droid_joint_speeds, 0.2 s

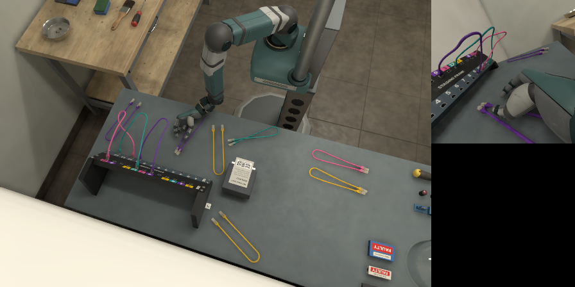R joints -54 62 118 -73 78, 368 490 863, -5 93 -36, 100 5 -2, 12, tips 15 27 124, 16 66 125, 6 43 75. Torso joints 674. Base. Camera -10 936 2090, 16 -34 -93, -95 -31 -5

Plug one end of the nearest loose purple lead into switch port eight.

[-0.01, 0.12, -0.08, -0.04, 0.00, 0.86, 0.000, -0.016, 0.000, 0.000, 0.017, 0.000, 0.000, 0.000, 0.000, 0.000, 0.000, 0.000, 0.00]
